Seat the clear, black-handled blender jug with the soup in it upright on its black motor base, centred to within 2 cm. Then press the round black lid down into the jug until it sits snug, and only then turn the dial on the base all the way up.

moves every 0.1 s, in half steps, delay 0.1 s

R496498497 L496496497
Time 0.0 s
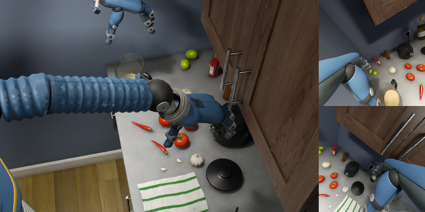C552 R530757427500600500592500539153t526483696i537667699m507668700r478668694e406652369 L472769558500600500408500461154t526517696i537333698m507332700r478331694e349653511

L498496498
L499498496498498498500
L502504492495494493500
L505512485493490486500
L509522477490484480500
L510530471487480475500
L512532470483478472500
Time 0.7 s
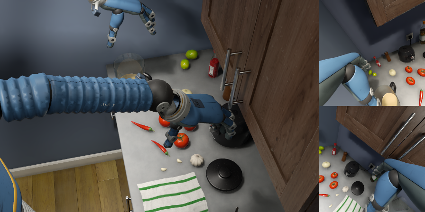C552 R530757427500600500592500539153t526483696i537667699m507668700r478668694e406652369 L474772555509600495411506455154t526517696i537333698m507332700r478331694e348653511

R498496498 L512534470482476470500
L509532473482476470500
L507532475482476470500
L504528478482476470500
L502526482482476470500
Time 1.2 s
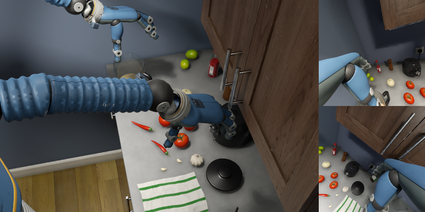C552 R530757427500600500592500539153t526483696i537667699m507668700r478668694e407652369 L478779549534593487424519438154t526517696i537333698m507332700r478331694e347654516

L499526485482476470500
L496524487481476472500
L492524490481476472500
L487522493479476471500
L485522495480478469500
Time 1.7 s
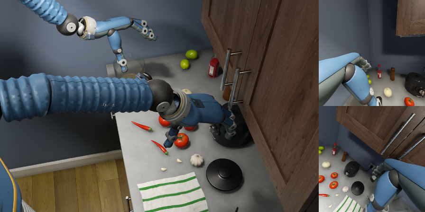C552 R530757427500600500592500539153t526483696i537667699m507668700r478668694e407652369 L479785546557581485443525422154t526517696i537333698m507332700r478331694e349660526

L482522498480478469500
L480522500482478470500
L475522503482478470500
L471522504480478469500
L464524505480478469500
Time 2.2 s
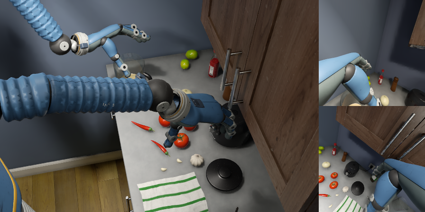C552 R530757427500600500592500539153t526483696i537667699m507668700r478668694e407652369 L476788547577563488465525410154t527517696i537333698m507332700r478331694e351671540

L462524509480478469500
L460526508482478468500
L455528509482476468500
L451530511482476468500
L445532511480478467500
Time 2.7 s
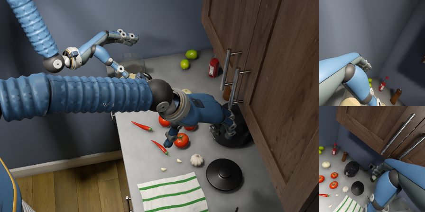C552 R530757427500600500592500539153t526483696i537667699m507668700r478668694e407652369 L468793550591541497488518402154t527517696i537333698m507332700r478331694e357687551

L442532513482478468500
L444530513484480470500
L453526509485482475500
L464518505487488481500
L479512502493492486500
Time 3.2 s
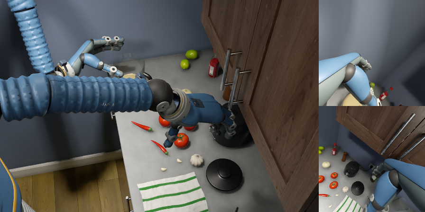C552 R530757427500600500592500539153t526483696i537667699m507668700r478668694e407652369 L456798553597521509508506400154t527517696i537333698m507332700r478331694e361704559

L490504500
hold
hold
hold
hold
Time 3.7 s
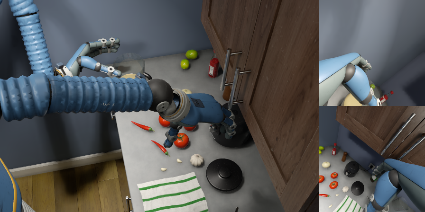C552 R530757427500600500592500539153t526483696i537667699m507668700r478668694e407652369 L455800554598517511510503401154t527517696i537333698m507332700r478331694e362707559

L496496497
L497494495
hold
L497494493
hold
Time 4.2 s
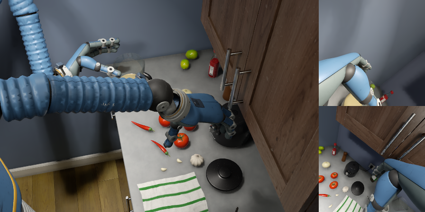C552 R530757427500600500592500539153t526483696i537667699m507668700r478668694e407652369 L455799554598517511510503401154t527517696i537333698m507332700r478331694e362706559

hold
hold
L500502498
L502510498
L510528500
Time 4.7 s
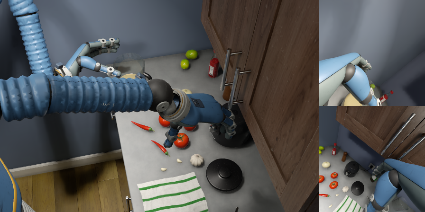C552 R530757427500600500592500539153t526483696i537667699m507668700r478668694e407652369 L455800554598517511510503401154t527517696i537333698m507332700r478331694e362707559

L516546501
L522562502
L524570503
L526572503
L528568504
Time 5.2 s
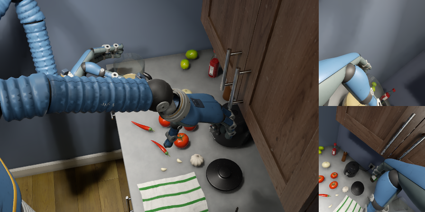C552 R530757427500600500592500539153t526483696i537667699m507668700r478668694e407652369 L459810555598517511510504401154t527517696i537333698m507332700r478331694e368716558

L530556502
L530544502
L531534500
L527526499
L520518500
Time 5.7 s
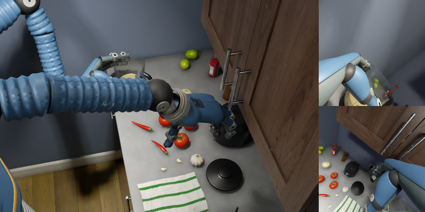C552 R530757427500600500592500539153t526483696i537667699m507668700r478668694e406652369 L466824556598516510510504401154t527517696i537333698m507332700r478331694e375728555

L512508500
hold
hold
hold
Lt500496501i500504501m500504500r500504500
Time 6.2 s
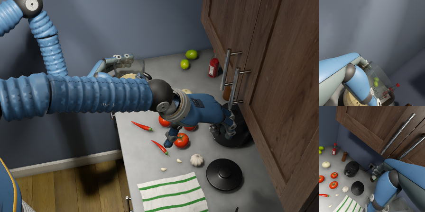C552 R530757427500600500592500539153t526483696i537667699m507668700r478668694e406652369 L469826556598517511510503401154t527517696i537333698m507332700r478331694e375729555

Lm500505500r500505500
Li500505501m500505500r500505500
Lt500492501i500506500m500505500r500505500
Lm500505500r500505500
Li500504500m500505500r500505500
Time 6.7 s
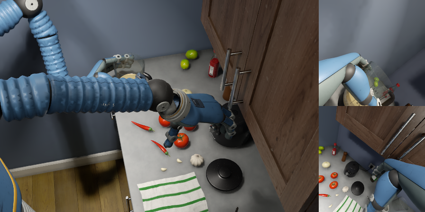C552 R530757427500600500592500539153t526483696i537667699m507668700r478668694e407652369 L469826556598517511510503401144t527510698i537341700m507339699r478338694e375729555

Lt499496500i500505500m500505500r500505500
Lt499496500i500505500m500505500r500505500
Li500505500m500505500r500505500
Lt500502500i500505500m500505500r500505500
Li501500500m500505500r500505500
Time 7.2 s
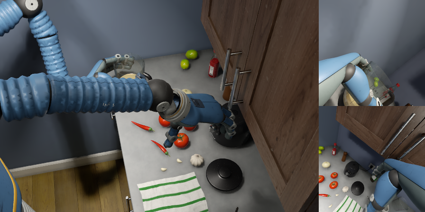C552 R530757427500600500592500539153t526483696i537667699m507668700r478668694e406652369 L469826556598517511510503401131t526504698i537348700m507347699r478346694e375729555

Li500499500m500505500r500505500
Lm500505500r500505500
Lm500505500r500505500
Li500501500m499500500
Lt500487502i500508501m500503500
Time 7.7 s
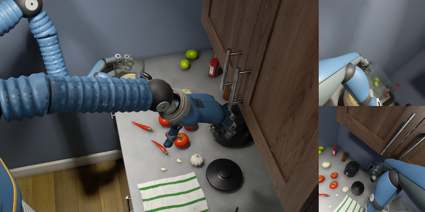C552 R530757427500600500592500539153t526483696i537667699m507668700r478668694e406652369 L469826556598517511510503401131t526507698i537348700m507353699r478353693e375729555

Lt501474503i500515502m500506500r500504500
Lt501464502i500519501m500510499r500505500
Lm500510500r500506500
Li500518501m500511499
hold
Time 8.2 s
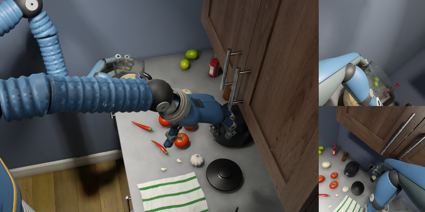C552 R530757427500600500592500539153t526483696i537667699m507668700r478668694e406652369 L469826556598517511510504401124t527503699i537352700m507353699r478354693e376729554

Lr500506501
hold
hold
hold
hold
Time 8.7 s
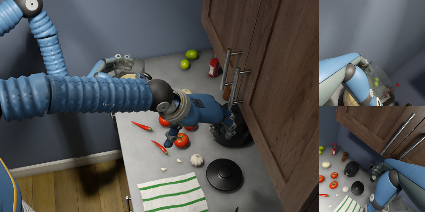C552 R530757427500600500592500539153t526483696i537667699m507668700r478668694e406652369 L469826556598518511510504401124t527503699i537352700m507354699r478354694e376729554

hold
hold
L498494498
L498492498
L498486498
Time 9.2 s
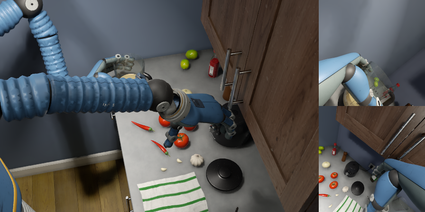C552 R530757427500600500592500539153t526483696i537667699m507668700r478668694e406652369 L469826556598518511510504401124t527503699i537352700m507354699r478354694e375729554

L498472498
L498454498
L507434493500502498500
L517422485
L536422473500506500500i500517501m501510500r501505500
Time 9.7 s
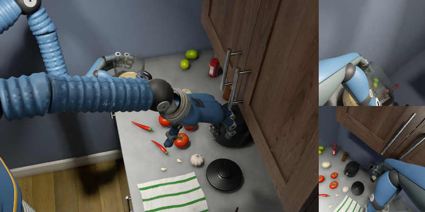C552 R530757428500600500592500539153t526483696i537667699m507668700r478668694e406651369 L469819556598518510510503401124t523503698i536352700m506354699r478354694e373722555

L557428460500508500500
L577438450500512498500
L589446444500514498500
L594450439500516498500t506467502
L594450439500514500500
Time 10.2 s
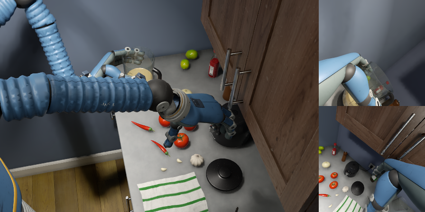C552 R530757427500600500592500539153t526483696i537667699m507668700r478668694e406652369 L484807546598518503502503400124t523503698i536352700m506353699r478354694e376714549

L594448439500514500500e532484453
L594448439500514500500
L594448439500516500500
L594450439500516500500
L593448441500516500500
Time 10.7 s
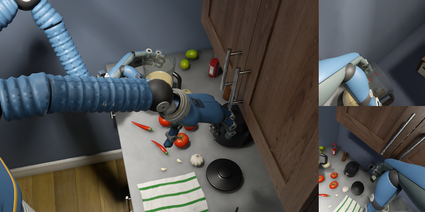C552 R530757427500600500592500539153t526483696i537667699m507668700r478668694e406651369 L506798533598517492491503400124t524503698i536352700m506353699r478354694e381710540

L593448441500514500500
L593448441500514500500t506467502r500505500
L593448441500514500500
L593448441500514500500
L593448441500514500500
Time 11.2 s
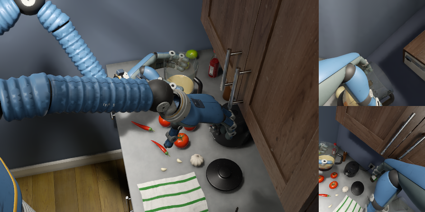C552 R530757427500600500592500539153t526483696i537667699m507668700r478668694e406651369 L528790519597518481480503402124t524503699i536352700m506353699r478354694e387709532

L591450445500514500500
L588454448500512500500
L584466458500508500500
L580476465500504500500
L577486473500502498500
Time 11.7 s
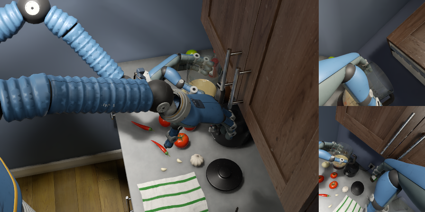C552 R530757427500600500592500539153t526483696i537667699m507668700r478668694e406651369 L548782507594518471470503405124t525503699i536352700m506353699r477354694e393713522

L574490478
L573496482
L571498483t506467502r500505500
L571496483
L568496485
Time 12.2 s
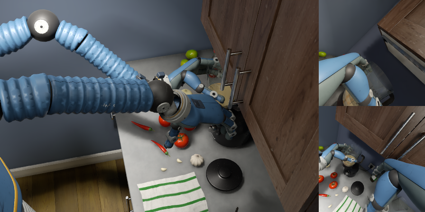C552 R530758427500600500592500539153t526483696i537667699m507668700r478668694e406651369 L566783502594518470469503405124t525503699i536352700m506354699r477354694e400726510

L560496487
L547494491
L527492495
L510490500
L497488504
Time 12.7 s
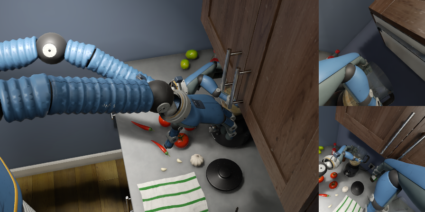C552 R530758427500600500592500539153t526483696i537667699m507668700r478668694e405651369 L579784498594518470469503405124t525503699i536352700m506354699r477354694e405738500

hold
hold
hold
hold
L491496502
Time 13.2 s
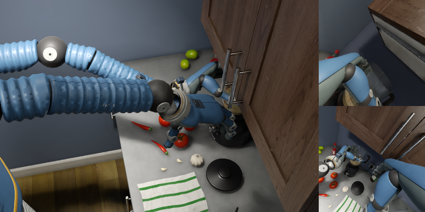C552 R530757427500600500592500539153t526483696i537667699m507668700r478668694e406651369 L580784499594517471470504405124t525503699i536352700m506354699r477354694e405738499

L491498504
L491504504
L491510506
L491512504
L491508504
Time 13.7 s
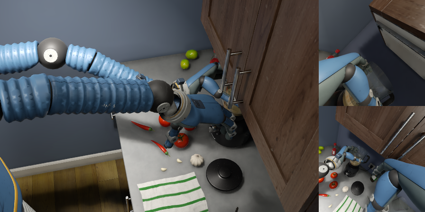C552 R530758427500600500592500539153t526483696i537667699m507668700r478668694e405651369 L580786499594517471470504405124t525503699i536352700m506354699r477354694e405741499

L491504502
hold
L489496502
hold
hold
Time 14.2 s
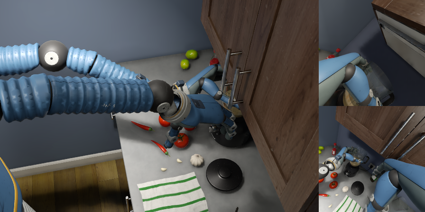C552 R530757427500600500592500539153t526483696i537667699m507668700r478668694e406651369 L580788499594517471470504405124t526503699i536352700m506354699r477354694e405742498

hold
R498500502502500500500 L491498502t502483502i500509501m501505500r500503500
R500504502504500499500 Lt499500500i499500500m499500500r500499500
R505518505510502500500 Lt500501500i500498500m500498500r500498500
R515536507518504500500 Lt500502500i500497500m500497500r500497500
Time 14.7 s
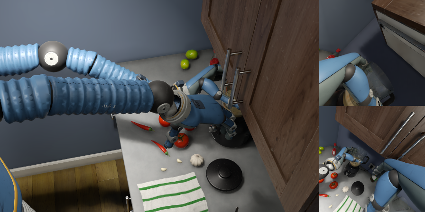C552 R530758427500600501592500539153t526483696i537667699m507668700r478668694e407651368 L580788499594517471470504405127t526505698i535351700m506353699r477354694e405743498

R525558509529506500500 Lt501502501i500496500m500496500r500496500
R535576511537506499500 L491500502t501507499i500492500m500488500r500488500
R538586514541506500500 L489500502t501511498i501485499m500481500r500480500
R540592514543508500500 L485500505t501511497m501484500r501483500
R540592516545508499500 L472498509t501506499i501493499m501492500
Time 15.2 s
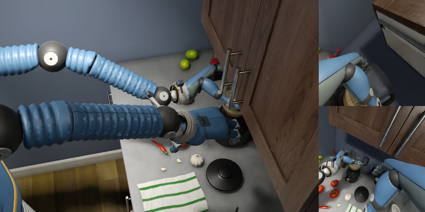C552 R537773431500597523594492534153t526483696i537667698m507668700r478668694e424661351 L579788499594517471470504405153t526515697i536336699m506336700r477336694e405742499

R538592516547510499500 L458498514t500501500
R536592515547510499500 L441496519
R538590514545510499500 L433496519
R536582511541508498500 L433496519
R533572509539508498500 L437498518
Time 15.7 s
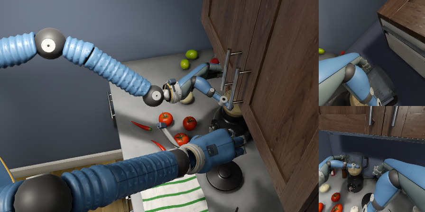C552 R546793437502585552595483525153t526483696i537667698m507668700r478668694e446690325 L569788503595517472471504404154t527518696i537333699m507332700r478332694e401730509

R529564508537508499500 L444500517
R525556505533508498500 L448498516
R524548505529508498500 L452498515500504502500
R521546506527506497500 L455496513
R519544506527506499500 L456496514
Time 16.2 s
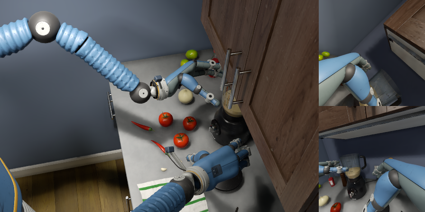C552 R553807440505571570596478516153t526483696i537667698m507668700r478668694e454723309 L558788506594518472471504404154t527518696i537333699m507332700r478332694e397722517

R517544505525506499500 L457492512502504502500
R518540504523506498500 L458490514504504503500
R517538505523506498500 L457490512504504503500
R515536507523506498500 L456490514504504503500
R515538505523506498500 L456488514505506505500
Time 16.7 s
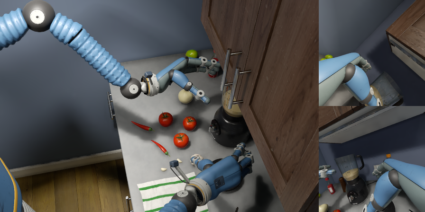C552 R557816442506560580596476511153t526483696i537667698m507668700r478668694e455752304 L550787509594520471469505405154t527518696i537333699m507332700r478332694e393715523

R515538505521506498500 L456484514505506505500
R515538505520506500500 L455484513507506507500
R515536507520506500500 L453484513507506507500
R515538507520506500500 L450482515507506507500
R515540507523506498500 L442478517509508508500
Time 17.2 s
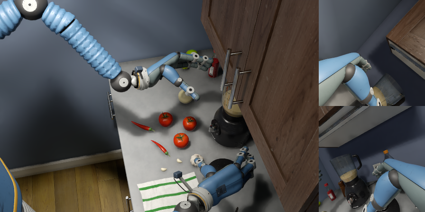C552 R561824444508548587597475505153t526483696i537667698m507668700r478668694e450780307 L540784511592525469466507406154t527518696i537333699m507332700r478332694e387705529

R515544507523508498500 L431474519510510510500
R515546505522508500500 L424472524510510510500
R512536502516508499500 L424472522510510512500
R506524501512506500500 L433476519510510510500
L453480513507508507500
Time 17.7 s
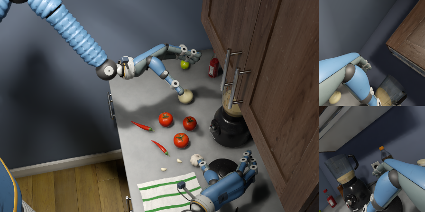C552 R565833446510536593597474500153t526483696i537667698m507668700r478668694e442805317 L526780515587534465460511409154t527518696i537333699m507332700r478332694e375692535

R498500500 L472488509505506505500
L487494504
hold
R498496502500502498500
R496494501
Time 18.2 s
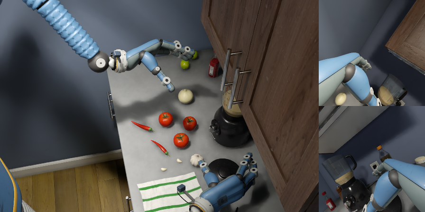C552 R566834446511534593597474497153t526483696i537667698m507668700r478668694e440807318 L521779516585538464456513411154t527518696i537333699m507332700r478332694e372689537

hold
R496492501
L496496501
hold
R496492501 L495496503
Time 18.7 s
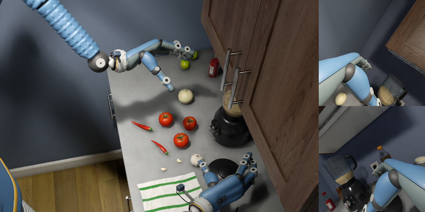C552 R566834446512534593596474497153t526483696i537667698m507668700r478668694e440808318 L521778517585538464456513411154t527518696i537333698m507332700r478332694e372689537

R494490501 L495496507
hold
hold
hold
hold
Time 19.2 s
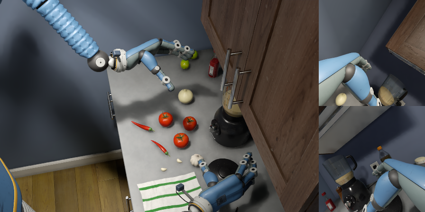C552 R565833446512534593596474497153t526483696i537667698m507668700r478668694e440807317 L521778517585538464456513411154t527518696i537333698m507332700r478332694e372689537

R498502502
R498512502
R500534502
R500552502
R500562502
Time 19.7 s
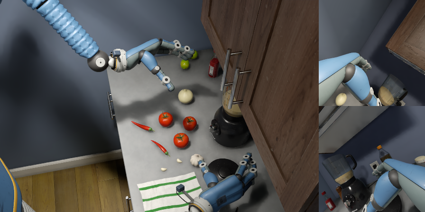C552 R566837446512534593596474497153t526483696i537667698m507668700r478668694e439811321 L521778517585538464456513411154t527518696i537333698m507332700r478332694e372689537

R498558502e490532561
R498548502
R496540499
R496528501
R496518499e506498530
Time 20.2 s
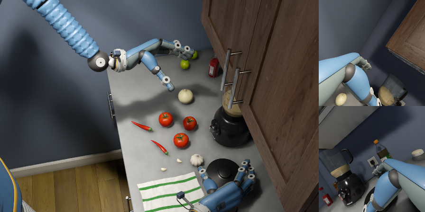C552 R566849446512534593596474497153t526483696i537667698m507668700r478668694e435817329 L521778517585538464456513411154t527518696i537333698m507332700r478332694e372689537

R496506501
hold
hold
hold
Rr500496501
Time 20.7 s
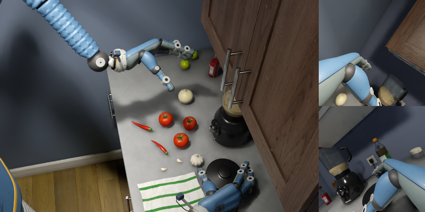C552 R566851446512534593596474497153t527483696i537667698m507668700r478668694e436817329 L521778517585538464456513411154t527518696i537333698m507332700r478332694e372689537

Rr498494502
Rt500503501r497493502
Rt500498499r498493501
R498494500500500500500r499494501
Rr500494501
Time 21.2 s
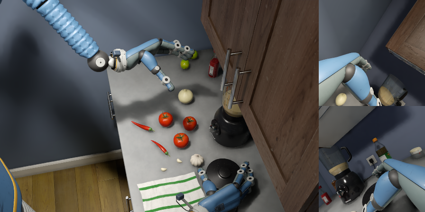C552 R566852446512534593596474497153t528482696i537667698m507668700r476660696e436817329 L521778517585538464456513411154t527518696i537333698m507332700r478332694e372689537

Rr500494501
R496494501r501494501
Rr501494501
Rr501494501
Rt501500500r500494501
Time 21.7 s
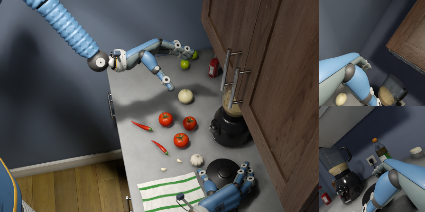C552 R566851446512534593597474497153t527480695i537667698m507668700r476652697e436817329 L521778517585538464456513411154t527518696i537333698m507332700r478332694e372689537

hold
hold
Rt498498500r501494501
Rt497499500
hold
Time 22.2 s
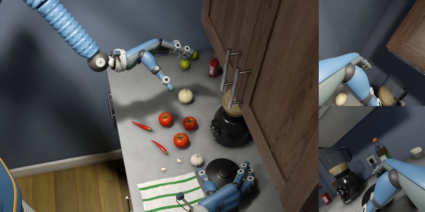C552 R566851446512534593597474497153t528478695i537667698m507668700r476649698e436817329 L521778517585538464456513411154t527518696i537333698m507332700r478332694e372689537

hold
Rt499501500
R496496499r500497500
hold
hold
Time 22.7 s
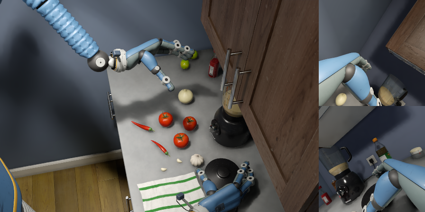C552 R566851446512534593597474497153t527477694i537667698m507668700r477647698e436817329 L521778517585538464456513411154t527518696i537333698m507332700r478332694e372689537

hold
Rt499501500r500498500
R496494501t500500501r500499500
R494494501t500499500r500502500
R492492500e510492512
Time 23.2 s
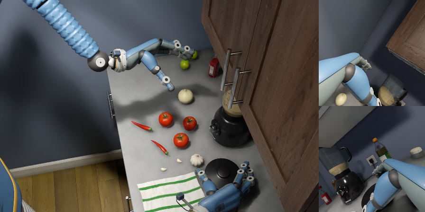C552 R566851446512534593597474497153t528477694i537667698m507668700r477648698e436817328 L521778517585538464456513411154t527518696i537333698m507332700r478332694e372689537

R490492500
R490490500
hold
R494494501 L496496501
hold
